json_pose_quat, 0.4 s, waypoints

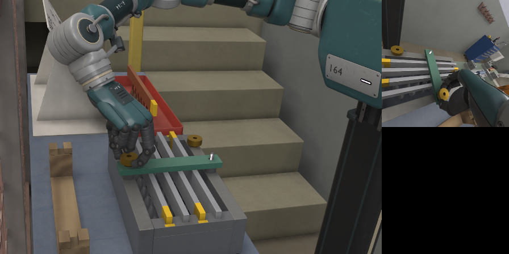R 573 -84 119, 0 -1 -100, -48 88 0, 23, tips 14 28 124, 25 66 125, 6 66 125, -10 43 56, -22 42 51. Base. Camera 968 572 549, -57 -70 -43, -80 59 10
{"arm": {"position": [0.573, -0.084, 0.119], "rotation": [0.001, 0.246, -0.969, 0.002], "gripper": 0.023, "thumb": [0.014, 0.028, 0.124], "index": [0.025, 0.066, 0.125], "middle": [0.006, 0.066, 0.125], "ring": [-0.010, 0.043, 0.056], "little": [-0.022, 0.042, 0.051]}, "base": [0.000, 0.000, 0.000]}

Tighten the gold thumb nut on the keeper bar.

{"arm": {"position": [0.572, -0.086, 0.120], "rotation": [-0.002, 0.096, -0.995, -0.003], "gripper": 0.008, "thumb": [0.020, 0.048, 0.118], "index": [0.022, 0.055, 0.122], "middle": [0.006, 0.057, 0.122], "ring": [-0.010, 0.044, 0.055], "little": [-0.021, 0.042, 0.051]}}
